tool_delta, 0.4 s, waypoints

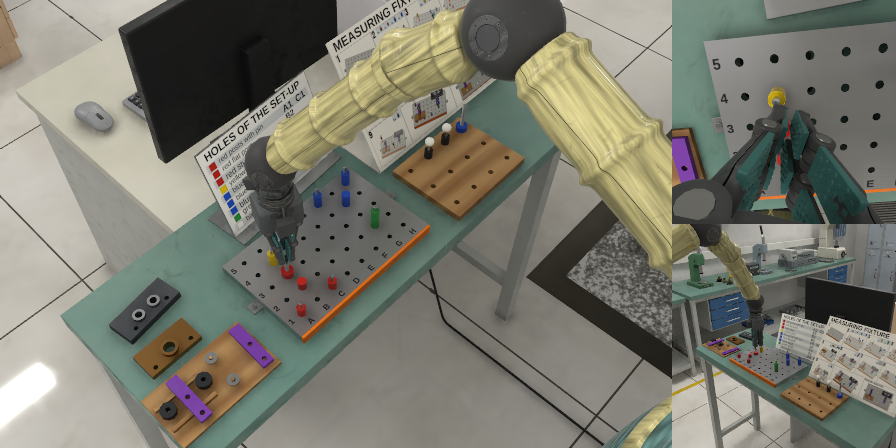R -129 1123 814, -1 100 0, 92 1 40, 6. Camera 1212, -2 79 61, 100 3 0

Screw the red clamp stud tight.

R493508503499500610494
